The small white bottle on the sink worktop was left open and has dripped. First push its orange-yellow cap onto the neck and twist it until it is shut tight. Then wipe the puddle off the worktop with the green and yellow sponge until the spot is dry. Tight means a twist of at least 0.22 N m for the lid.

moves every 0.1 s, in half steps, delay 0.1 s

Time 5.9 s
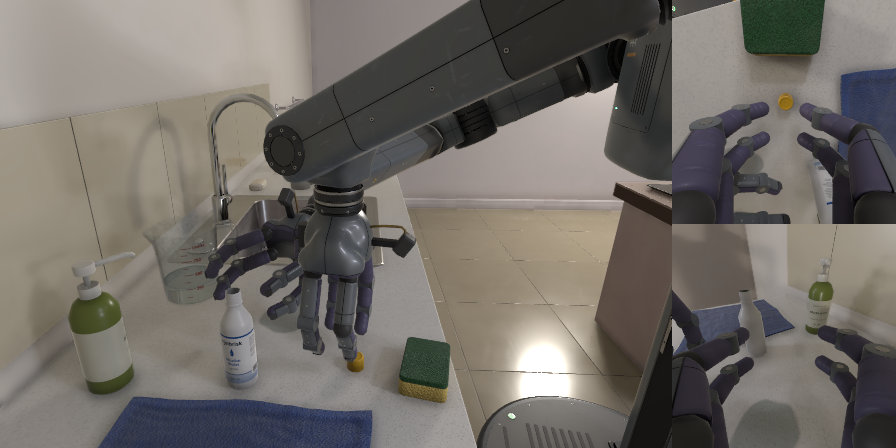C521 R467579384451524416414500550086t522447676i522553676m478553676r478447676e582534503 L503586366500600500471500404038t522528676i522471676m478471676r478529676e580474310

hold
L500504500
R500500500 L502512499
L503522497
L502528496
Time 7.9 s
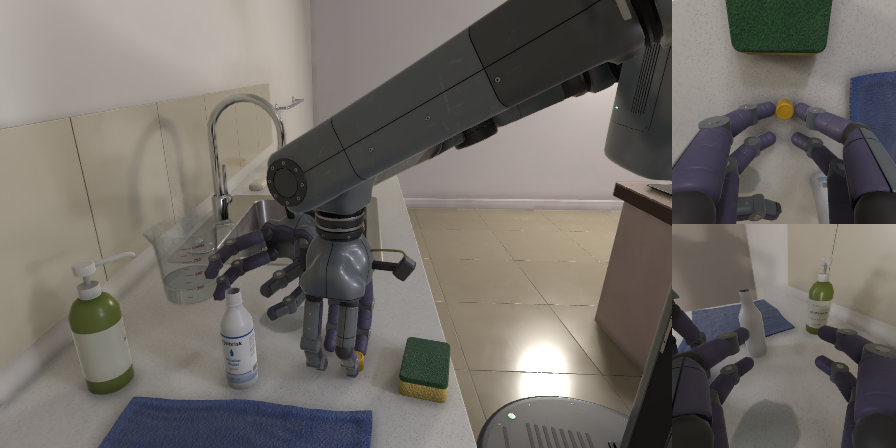C521 R467579383451524416414500550086t522447676i522553676m478553676r478447676e582534503 L503594366500600500471500404021t522520676i522480676m478481676r478519676e577476311

Lt500501500i500501500m500505500r500495500
Li500500499m500506500r500494500
Lm500506500r500494500
Lm500506500r500494500
Lm500506500r500494500
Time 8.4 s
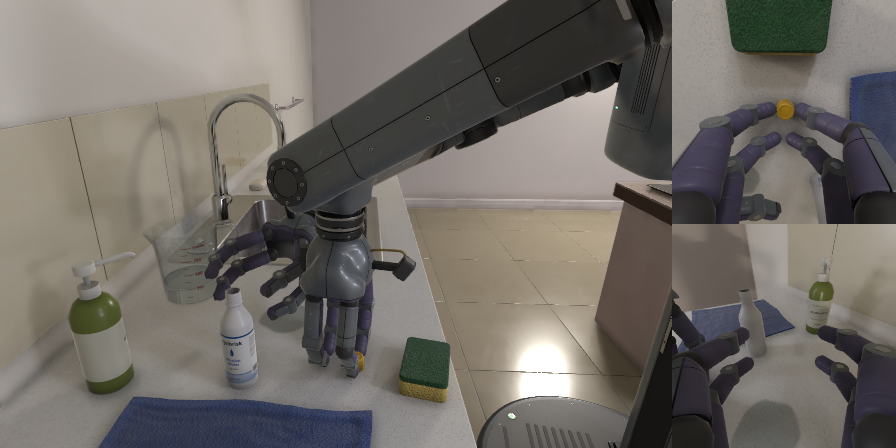C521 R467579383451524416414500550086t522447676i522553676m478553676r478447676e582534503 L503594366500600500471500404022t522522676i522481676m478489676r478511676e577476311

Lt500498499i500502499m500502499r500498499
Lt500485495i500520493m500518491r500482491
Lt500474489i500535483m500533480r500467480
Lt500469484i500543475m500540472r500460472
Lm500539473r500461473
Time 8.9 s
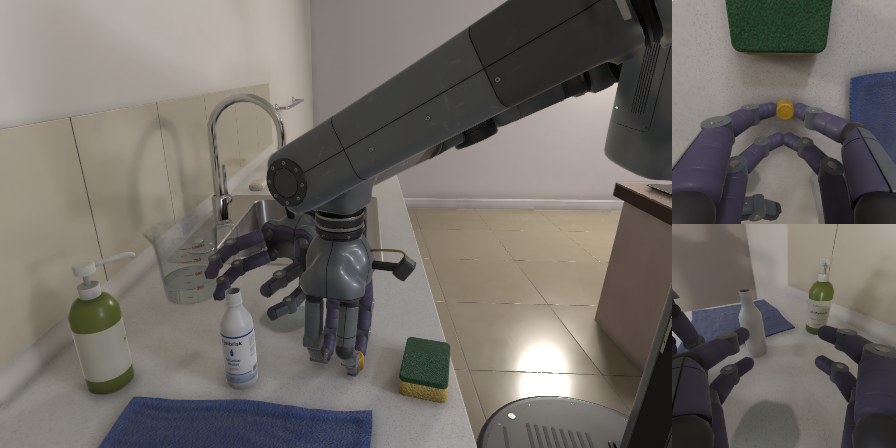C521 R467579383451524416414500550086t522447676i522553676m478553676r478447676e582534503 L503594366500600500471500404016t522518675i522483675m478494675r478506675e577476311

Lt500471485
hold
hold
Rt500505500i500495500m500495500r500505500 L499494498500494500500
L497486497500486500500
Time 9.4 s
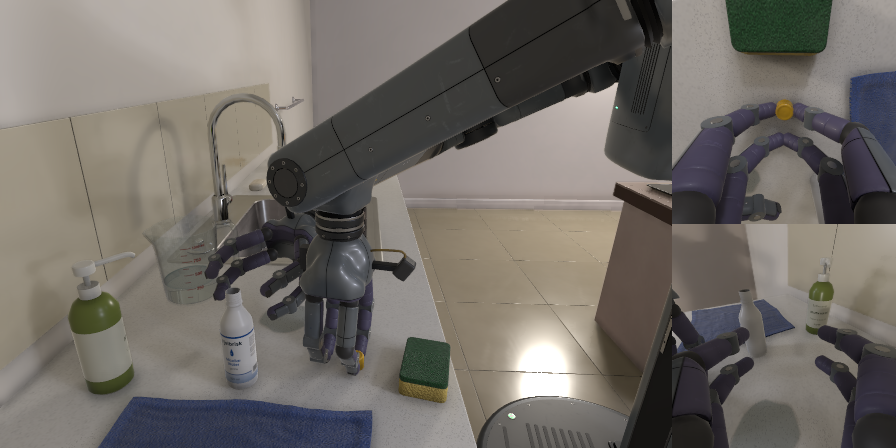C521 R467579383451524416414500550086t522447676i522553676m478553676r478447676e582534503 L503594366500600500471500404016t522518675i522483675m478494674r478506674e577476311

Rt500505500i500495500m500495500r500505500 L496468495500476500500
R502500499t500505500i500495500m500495500r500505500 L495446494500466500500
R508500488t500505500i500495500m500495500r500505500 L494422492500460500500
R515502475t500505500i500495500m500495500r500505500 L491406489500456500500e527484486
R524506460t500505500i500495500m500495500r500505500 L483400488500452500500e521484491
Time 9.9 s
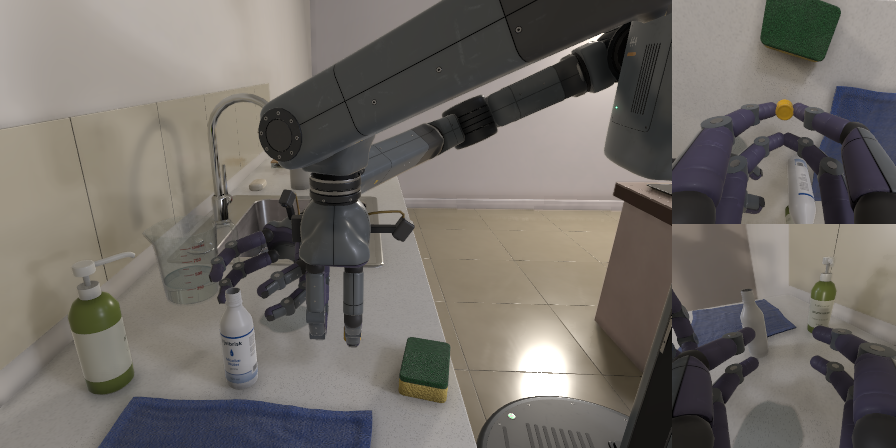C521 R469579381451524416413500550070t522456676i522545676m478545676r478455676e582534503 L501580364500600500500500400016t522518675i522483675m478494674r478506674e581473309

R530510448t500505500i500495500m500495500r500505500 L470402485499450498500e507478502
R528508439498500501500t500505500i500495500m500495500r500505500 L449414482499452498500
R519510438t500505500i500495500m500495500r500505500 L431432479499452498500
R499514444t500505500i500495500m500495500r500505500 L417458477500452500500
R482512453t500505500i500495500m500495500r500505500 L409478476500452500500
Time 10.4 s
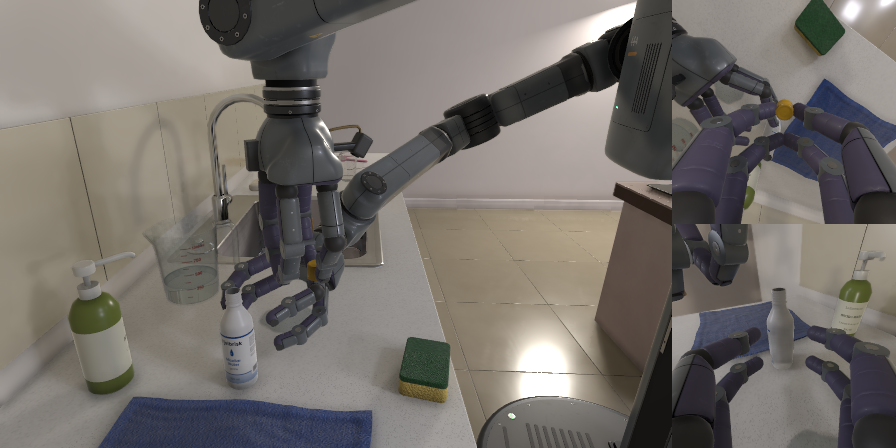C521 R474582365451523416413500550055t522464676i522538676m478538676r478462676e581534491 L486556358500600500549500413016t522518675i522483675m478494674r478506674e579465314

R482512465t500505500i500495500m500495500r500505500 L414496477498454501500
R488508479t500506500i500495500m500495500r500505500 L427504479498456501500
R494502492t500506500i500495500m500495500r500505500 L446506484500460503500
Rt500506500i500495500m500495500r500505500 L463504489500468503500
Rt500506500i500495500m500495500r500505500 L481502492500478503500
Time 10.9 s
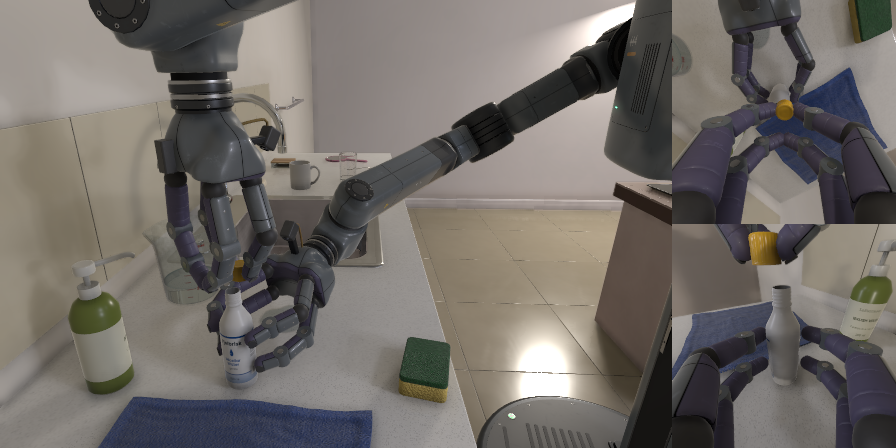C521 R471584359451523416413500550039t522472676i522530676m478530676r478470676e583537481 L468556353501600500579500438016t522518675i522483675m478494674r478506674e567466326

Rt500506500i500495500m500495500r500505500 L492502496500486503500
Rt500500499i500501500m500499500r500505500 L497500497500492503500
Rt500500499m500501500r500505500
Rt500508497i500490497m500491497r500508497
Rt500515496i500480494m500481494r500516494
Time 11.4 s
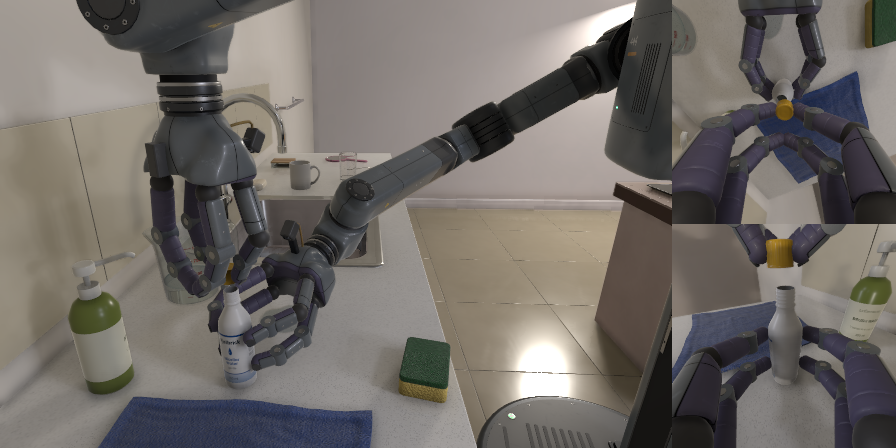C521 R471584359451523416413500550038t522474676i522531676m478530676r478474676e583537481 L467556352499600500583501444016t522518675i522483675m478494674r478506674e567466327

Rt500520494i500473491m500473491r500523491
hold
Rt500517494r500522492
hold
hold
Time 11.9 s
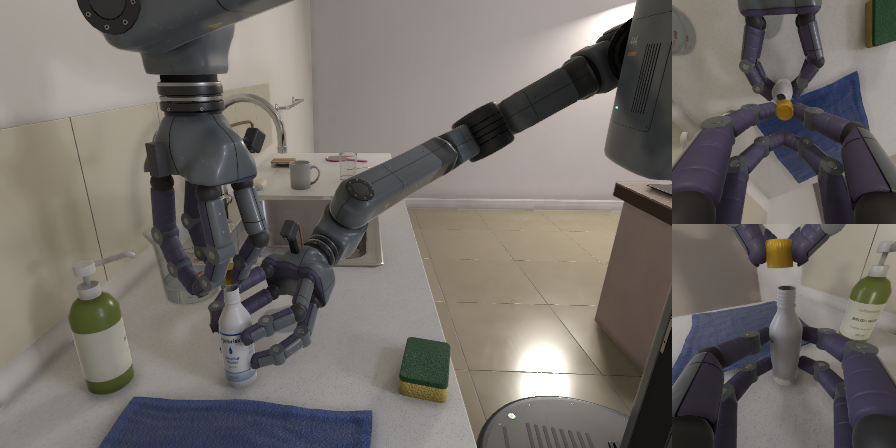C521 R471584360451523416413500550031t522477676i522528676m478527675r478476675e583537481 L467556352499600500583501444016t522518675i522483675m478494674r478506674e567466327

L499504506e496508501
L499508511e493510503
L500514510
L499516508
L501518504
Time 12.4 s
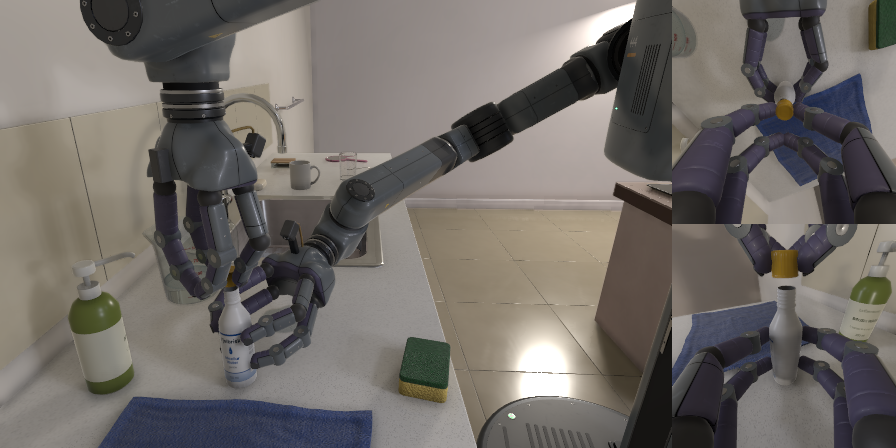C521 R471584360451523416413500550031t522477676i522528676m478527675r478476675e583537482 L466559354499600500583500444016t522518675i522483675m478494674r478506674e566467327

L501516502
L500516500
L500514500
L500512500
L500510500
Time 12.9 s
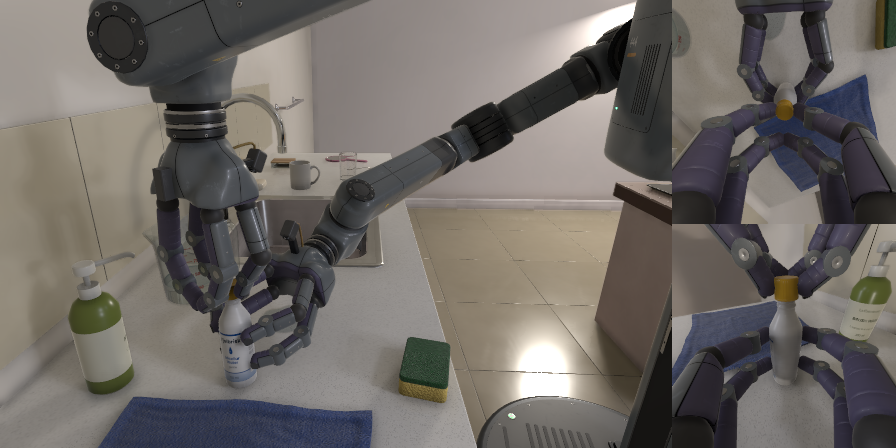C521 R471584360451523416413500550031t522477676i522528676m478527675r478476675e583537482 L466563355499600500583500444016t522518675i522483675m478494674r478506674e565469328

hold
hold
L500504500500504500500
L498504501500512500500
L495504504500528500500
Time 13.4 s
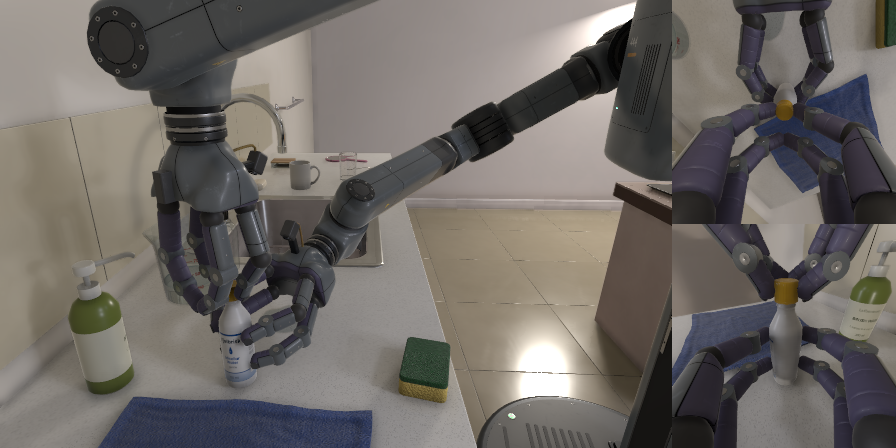C521 R471584360451523416413500550031t522477676i522528676m478527675r478477675e583537482 L466564355500600500581500441016t522518675i522483675m478494674r478506674e565469328

L494504505500546500500
L493504511500568500500
L493504513500586500500t500472486i500543474e491512505
L494506515500596500500e493518501
L495504517498600501500
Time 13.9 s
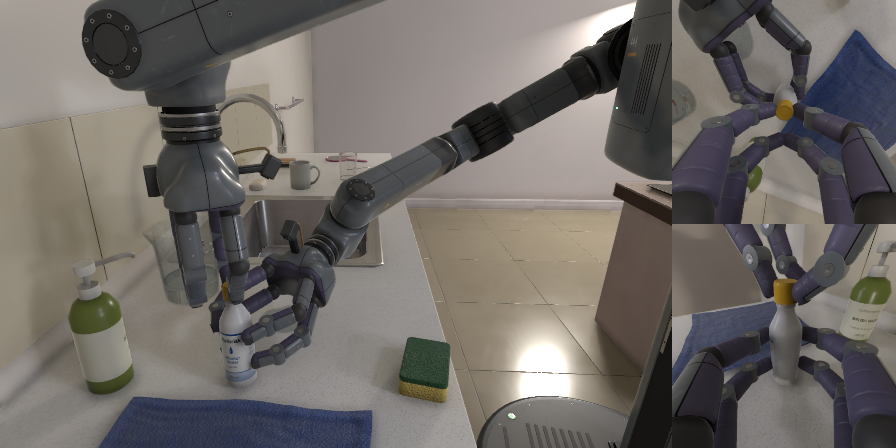C521 R471584360451523416413500550031t522477676i522528676m478527675r478477675e583537482 L465564357501600500535500406016t522518675i522483675m478494674r478506674e563471329

L501504517501602502500
L505506519501602502500
L508506517500602500500
L510504515500602500500e501512492
L513504513500602500500
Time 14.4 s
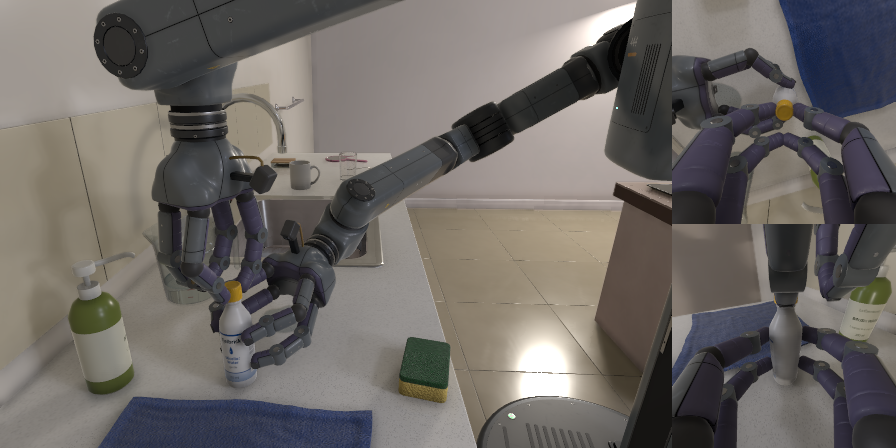C521 R471584360451523416413500550031t522477676i522528676m478527675r478477675e583537482 L465564362500600500444500417016t522518675i522483675m478494674r478506674e563472329

L516506510500600500500
Rt500517493r500520493 L518504509500600500500
L519504505502602499500
R500500500500500500500 L518504501502602499500e514512479
L517504496500602500500e512516477
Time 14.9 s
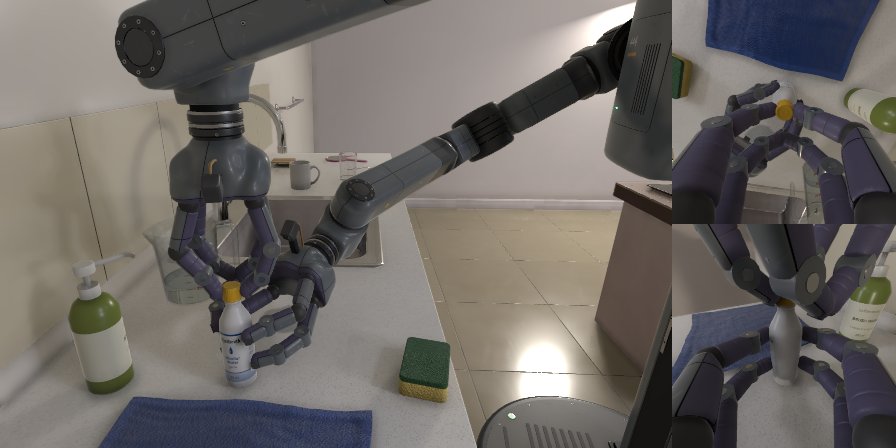C521 R471584360451524416413500550031t522477675i522527676m478527675r478476675e583537482 L469564364500600500400500497016t522518675i522483675m478494674r478506674e565473326

L518504491500602500500
L518504491502602499500
L516504487502602499500
L511504486500600500500
L509502482500598500500e510512484
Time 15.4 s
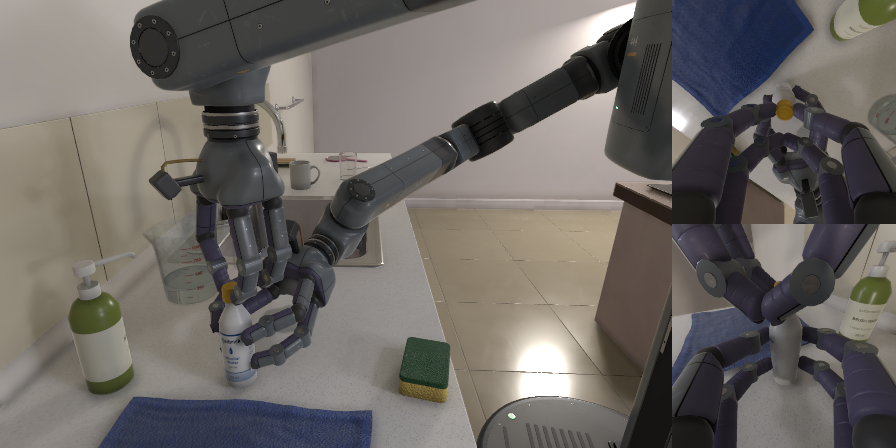C521 R471584360451524416413500550031t522477675i522528676m478527675r478476675e583537481 L474564361500600500448500585016t522518675i522483675m478494674r478506674e569475320

L506502482502598499500
L502502483502594499500e504488499
L500502484500590500500e502474506
L497502487500580500500e499478508
L496502488499570498500e497478513
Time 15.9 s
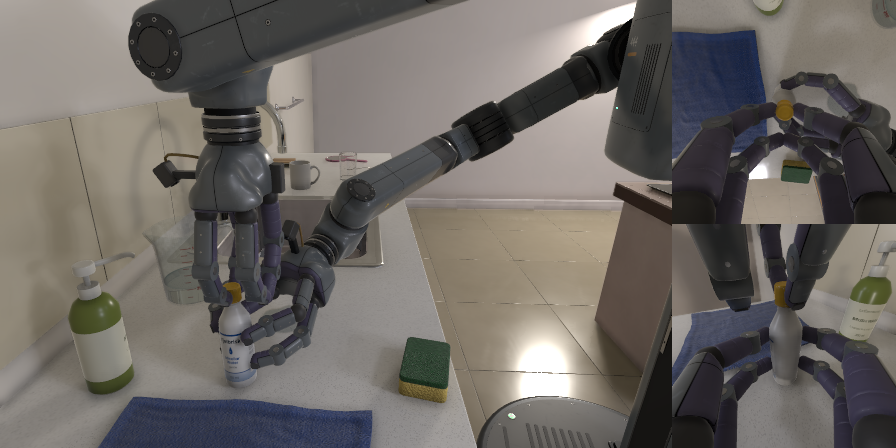C521 R471584360451524416413500550031t522477675i522528676m478527675r478476675e583537482 L474564357500600500530500595016t522518675i522483675m478494674r478506674e570473319

L496502488499558498500e495472517
L495502491500550500500e496478514
L495502494500546500500
L495502494500544500500
L495502494500540500500
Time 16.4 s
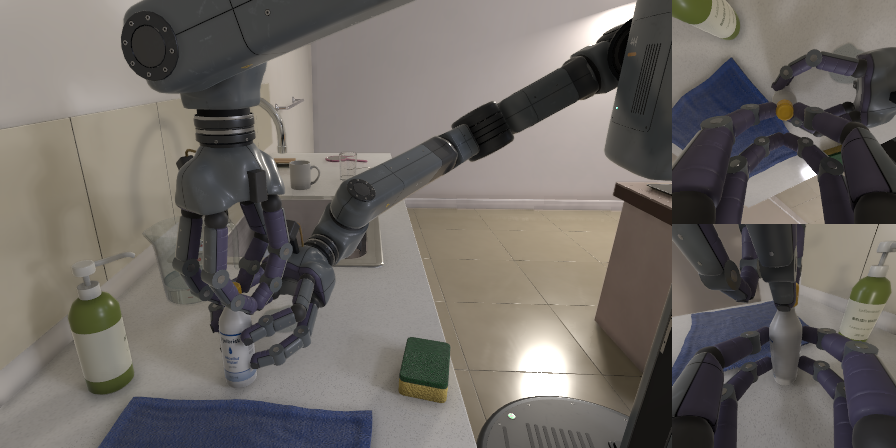C521 R471584360451524416414500550031t522477675i522528675m478527675r478476675e583537481 L473564355500600500569500573016t523518675i522483675m478494674r478506674e570469322

L495502494500534500500
L497502497499524498500
L499502498499514498500
hold
hold
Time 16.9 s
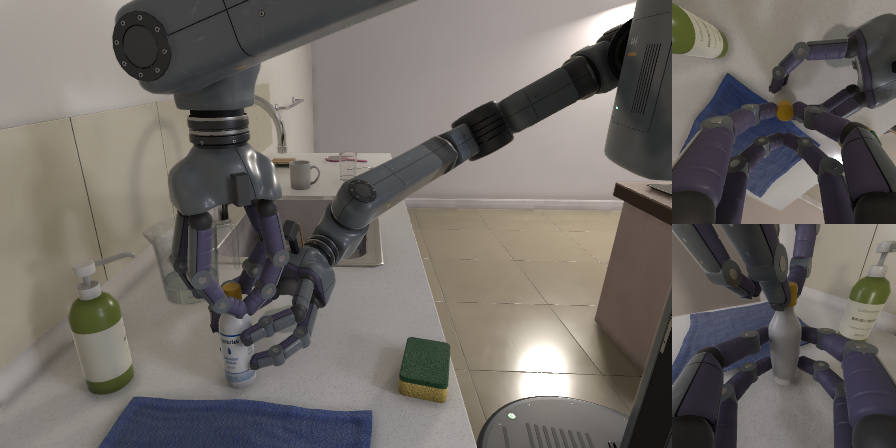C521 R471584360451524416414500551031t522477676i522527675m478526675r478476675e583536482 L472564354500600500583500555015t524518675i522483675m478494674r478506674e569470322

L500502500500508500500
L499502498500512500500
L499502498500512500500
Rt500519493m500478492 L499502498500512500500
Li501543475
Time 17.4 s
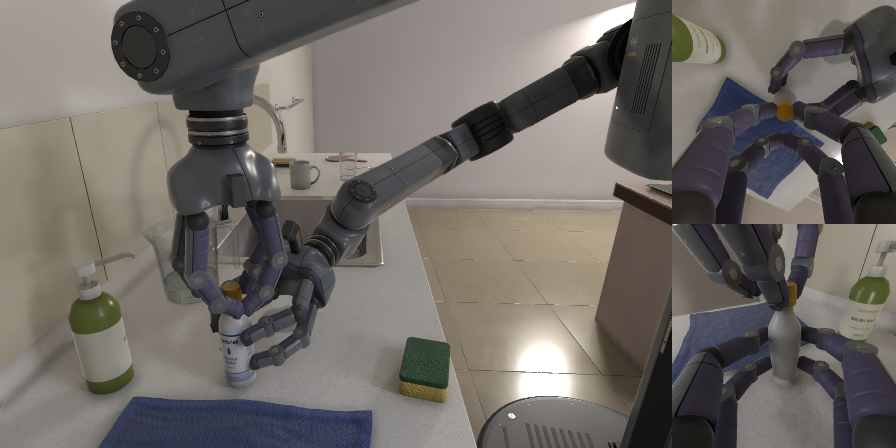C521 R471584360450524416414500551031t522476676i522527675m478526675r478475676e583536482 L472564354500600500587500549015t524518675i522483675m478494674r478506674e569470322

Li502543475
Li502543475
Li502543474
Rt500515494i500483495m500484495r500517494 Lt498479491i502534483m500530482r500470482
Rt500505499i500494499m500494499r500506499 L500500500t499493497i501512495m500511495r500489495
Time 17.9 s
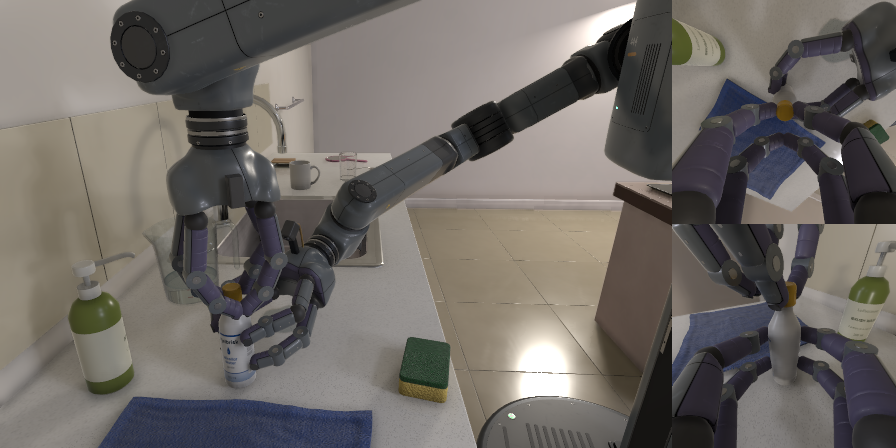C521 R471584360450524416414500551031t522476676i522526675m478525675r478475676e583536482 L472564354500600500588500548015t524518675i522483675m478494674r478506674e569470322

Rt500499500i500501500m500501500r500499500 Lt500501500i500499500m500499500r500501500
Rt500498500i500502500m500502500r500498500 Lt500502500i500498500m500498500r500502500
Rt500497499i500503500m500503500r500497499 Lt500503500i500497500m500497500r500503500
Rt500497499i500503500m500503500r500497499 Lt500504500i500497500m500497500r500503500
Rt500487499i500513500m500513500r500488499 Lt499514500i500488500m500481500r500519500
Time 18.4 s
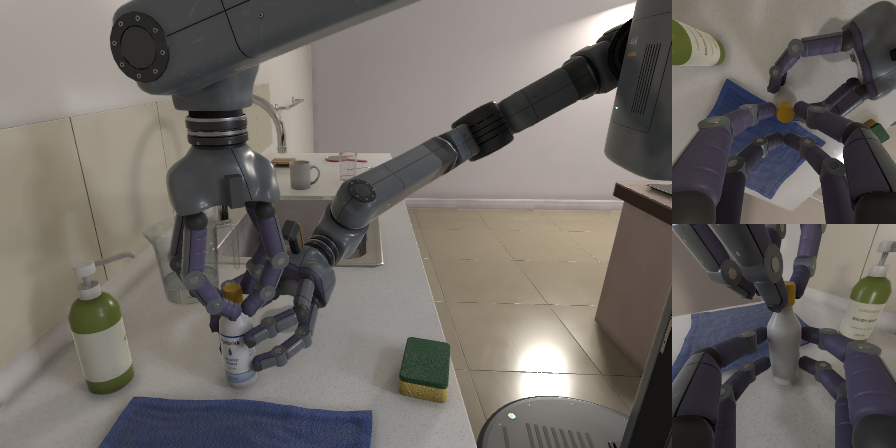C521 R471584359451524416414500550038t522472676i522530675m478529675r478472676e583537482 L472565354500600500588500547022t524521675i522480675m478491675r478509675e569470322

Rt500481500i500519501m500520501r500482500 Lt498520501i500480501m500473501r500528501
Ri500515500m500515500 Lt498525501i500474501m500467501r500533501
Rt500492500i500508500m500508500 Lt499519500i500479500m500474500r500526500
Ri500502500m500502500 Lt499509500i500488500m500484500r500516500
hold
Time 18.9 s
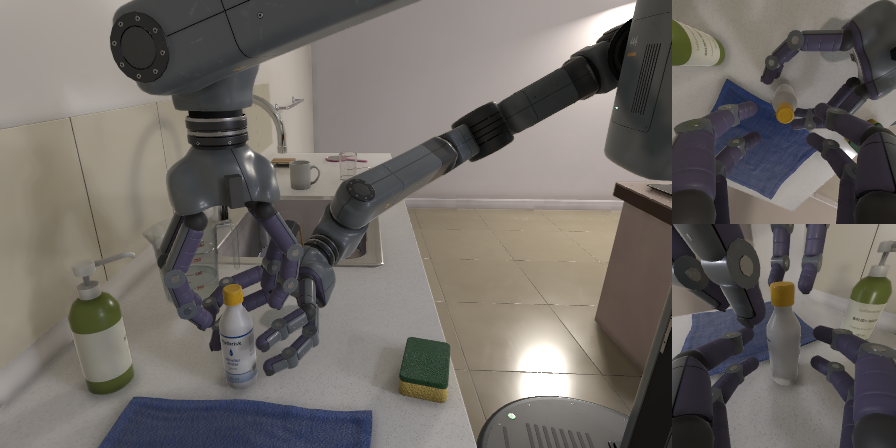C521 R471584359451524416413500550074t522453676i522547675m478546676r478454676e583537482 L472565354500600500588500547079t522550676i522452676m478454676r478546676e569470322

Lt500499500m500497500
L500494500
L500486500
R504498505 L500468500
R507494512 L506452501
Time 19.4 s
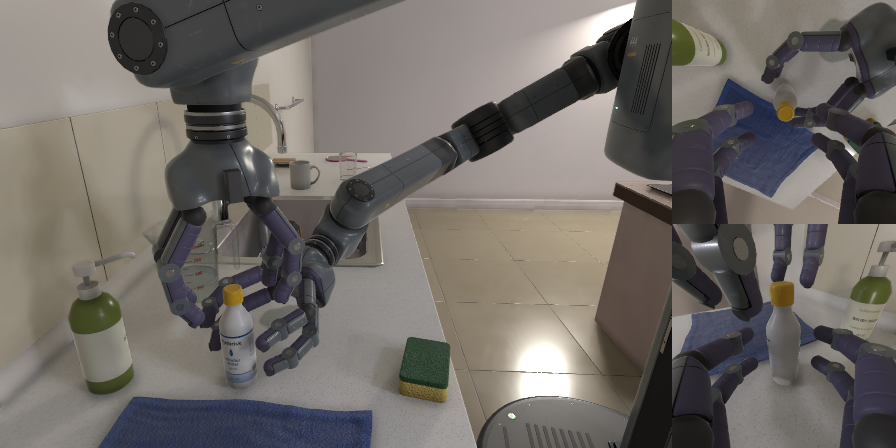C521 R471584360451524416413500550075t522453676i522547676m478547676r478454676e583537482 L472561354500600500588500547079t522549676i522451676m478451676r478549676e570469322

R515488529 L524442504499504498500
R528482547 L546442506499508498500
R538470567 L574460509500514500500e557496449
R545458574 L597484509500520500500e568514435
R541448567 L607500508499526498500e571528435
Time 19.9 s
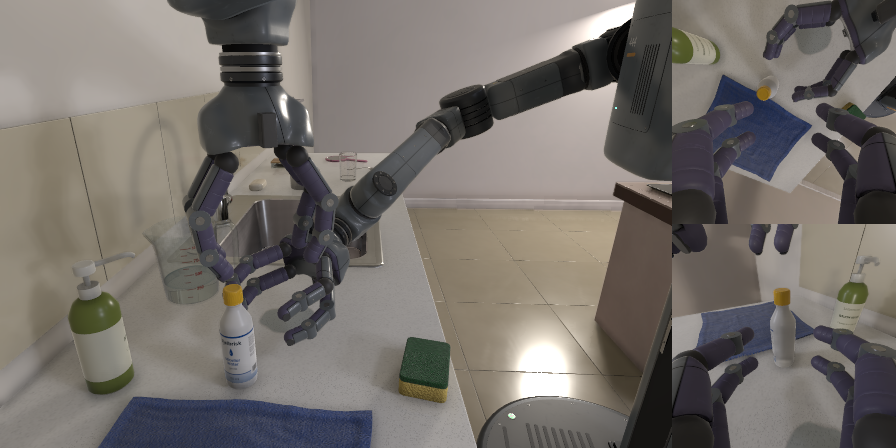C521 R478579372451523416414500551075t522453676i522547676m478547676r478454676e579528499 L484550355499600500592501540079t522549676i522451676m478451676r478549676e578466315

R534442552 L608506510500528497500
R523450538 L608512510500528497500
R514462524 L607520511500530497500
R509476511 L598538510500530497500
R504486502 L584556509499528496500
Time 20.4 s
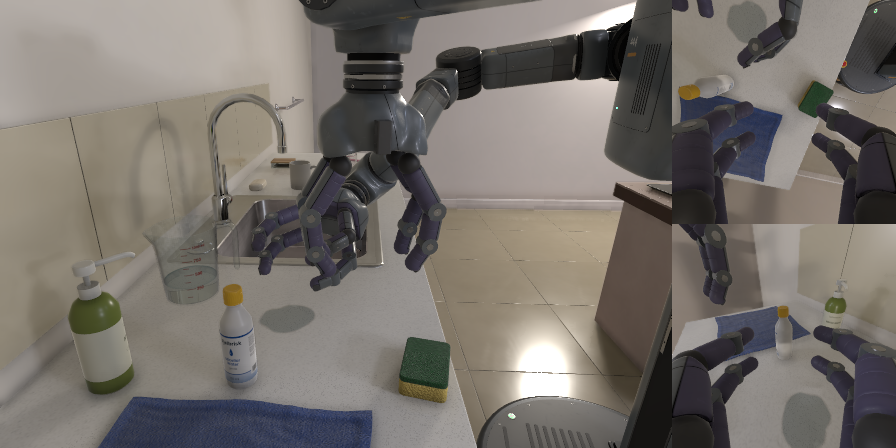C521 R485566384451524416414500551075t522453676i522547676m478547676r478454676e577505517 L516555358498600500599501511079t522549676i522451676m478451676r478549676e602487295

R500496500 L568576507499528496500
L552590504500530497500e535582492
L538588503499530498500e530558496
L527576501499528498500
L518556503500524500500
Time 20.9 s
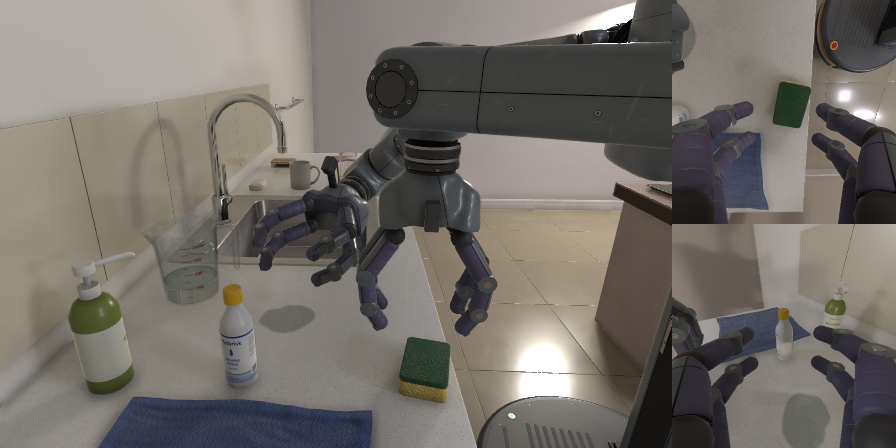C521 R485566384451524416413500550075t522453676i522547676m478547676r478454676e577505518 L528576359500600500599500484079t522549676i522451676m478451676r478549676e611507292

L514544501499520498500
L506526501500514500500
L503512500500510500500
hold
hold
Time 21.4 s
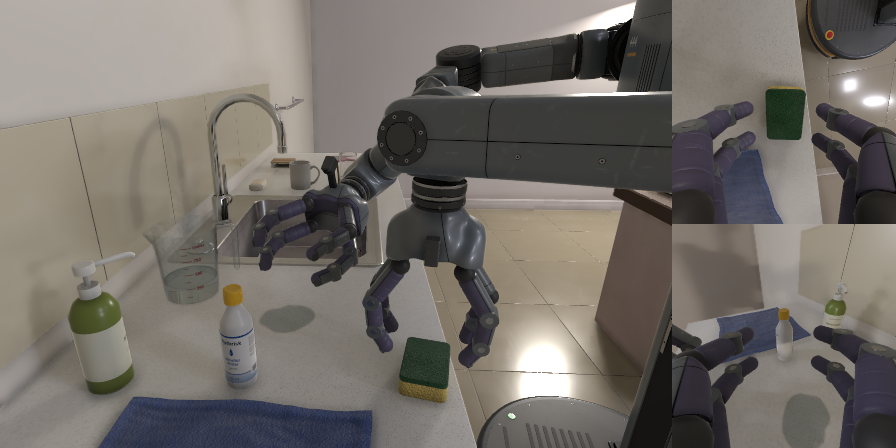C521 R485566384451524416413500550075t522453676i522547676m478547676r478454676e577505517 L531583359500600500596500471079t522549676i522451676m478451676r478549676e612509292

hold
L501510502500502500500
L501520502500504500500
L503532500
L501538502500502500500
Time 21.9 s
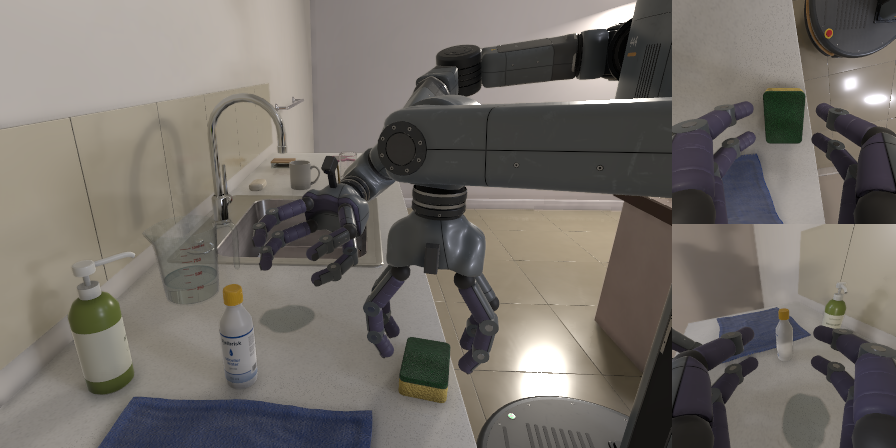C521 R485566384451524416413500550075t522453676i522547676m478547676r478454676e577505518 L531586360500600500595500470079t522549676i522451676m478451676r478549676e612509292

L501534502
L501522502
L501510502
hold
hold
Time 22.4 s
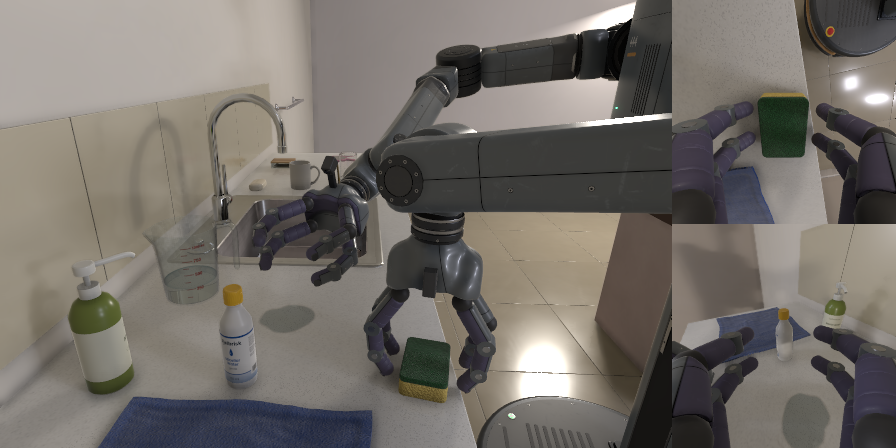C521 R485566384451524416413500550075t522453676i522547676m478547676r478454676e577505518 L531593360500600499595499469079t522549676i522451676m478451676r478549676e610506292

L500500500
Lt500496500i500504500m500504500r500496500
R502498506 Lt500488500i500512500m500512500r500488500
R504498512 Lt500488500m500512500r500488500
R511496530 L500494503t500488500i500512500m500512500r500488500
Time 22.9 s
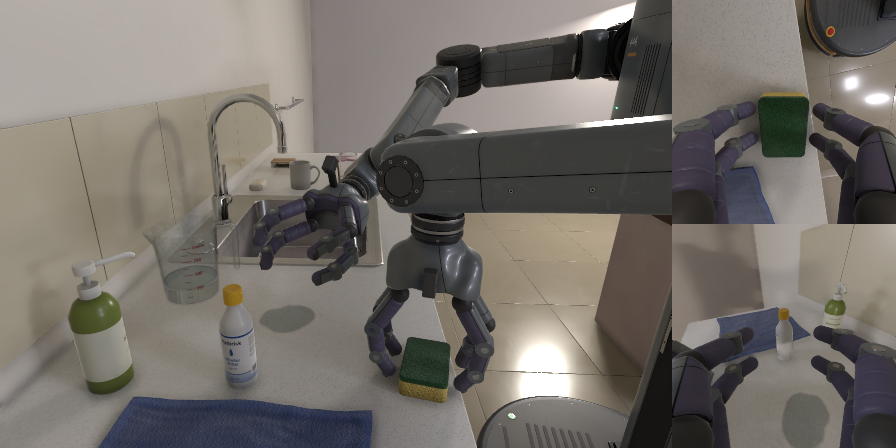C521 R485566384451524416414500550075t522453676i522547676m478547676r478454676e577505518 L531593360500600500595500469065t522542676i522458676m478457676r478543676e610506292

R519494549 L497488505t500498499i500504499m500504499r500496499
R528492573 L490474510t500492498i500513497m500512497r500488497
R534490586 L483462517500498500500t500485496i500522494m500521494r500478494
R528492575 L475466520500496500500t500481496i500526493m500525493r500474493e455410511
R520494553 L472480523500496500500t500484496i500522494m500522494r500477494e450408520
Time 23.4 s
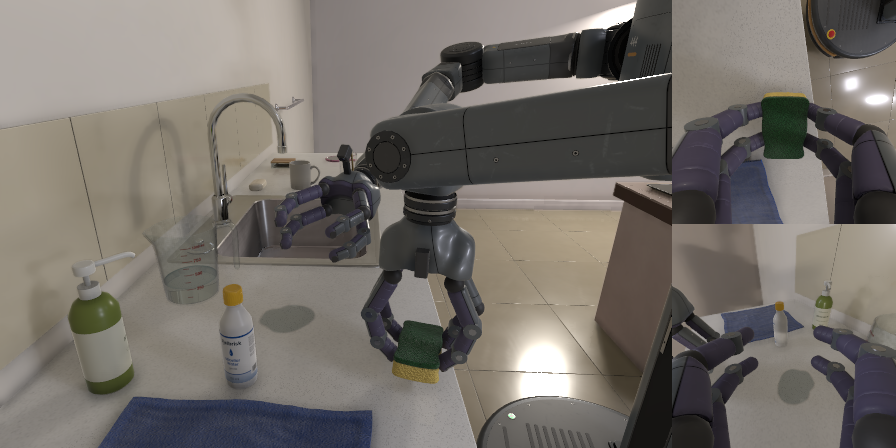C521 R492564403451524416414500551075t522453676i522547676m478547676r478454676e585503536 L527586363500600499596500471035t522528674i522474674m478473673r478527674e603493294

R517498540 L470488524t500487497i500517495m500518496e449428526
R516496539 L469490522502498499500t500492499i500510498m500510499r500489498
R518494547 L465490526503496500500t500496500i500504500m500504500r500495500
R524496565 L450494540501494502500t500498501i500502501m500502501r500498501
R529492577 L438500553501494502500t500498500i500502500m500502500r500498500
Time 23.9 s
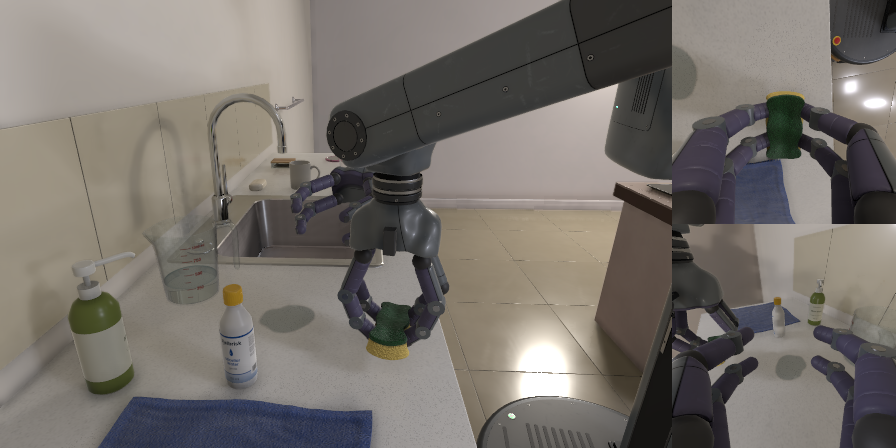C521 R498563416451524416414500550075t522453676i522547676m478547676r478454676e595506549 L517583370500600500597500474030t522525675i522476675m478476675r478525675e587475304

R529492580 L428506561500492500500t500498500i500502500m500502500r500498500
R526494574e567530554 L424508562500492500500i500502499m500503499
R524494558e557524542 L430514557501492502500t500498500i500503500m500503500r500497500
R519494539e544522529 L441520548503492503500i500503499m500503499e448496563
R512498524e529518517 L455518534503492503500t500498499m500503499r500497499
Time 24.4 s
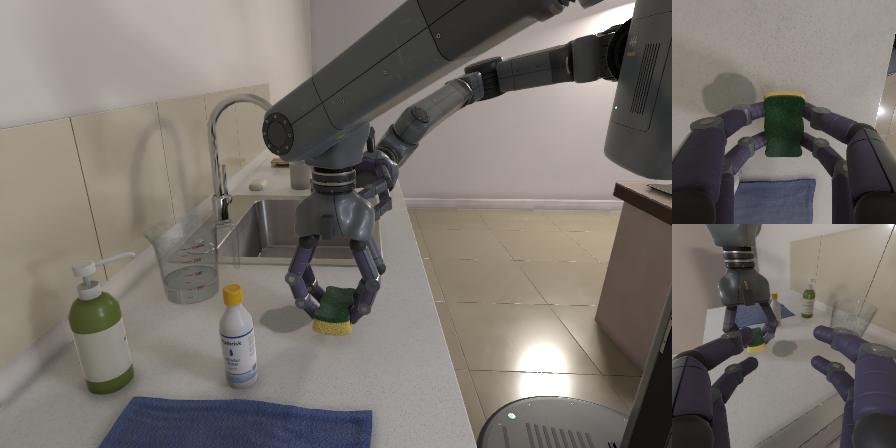C521 R505561434451524416414500550075t522453676i522547676m478547676r478454676e611512562 L499587387501600500598499482037t522528676i522472676m478471676r478529677e567469325

R504498512 L468514524501494502500i500504499
R503498503 L482510512501494502500i500504499m500504499
L491506505
hold
Li500504499m500504499
